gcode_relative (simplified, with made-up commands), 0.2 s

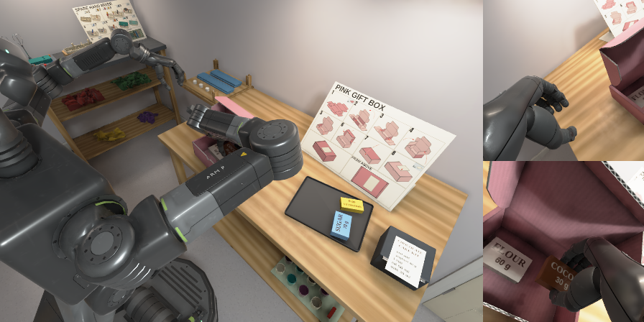R 509 -60 925, 0 0 -100, 96 -27 0, 43, tips 16 19 124, 21 76 126, 4 76 125, -13 76 122, -27 73 109. L 564 254 1067, 6 -23 -97, -89 42 -15, 34, tips 15 -22 125, 21 -72 126, 4 -71 125, -13 -72 122, -28 -74 109. Base. Camera 12 -473 1530, 56 41 -72, 58 -81 0

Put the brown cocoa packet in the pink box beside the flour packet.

T1 G91 G1 X3.1 Y-1.7 Z-28.5 A0.0 B0.0 C0.0 S27.7
T2 G91 G1 X-0.4 Y0.1 Z0.2 A0.0 B0.0 C0.0 S34.1
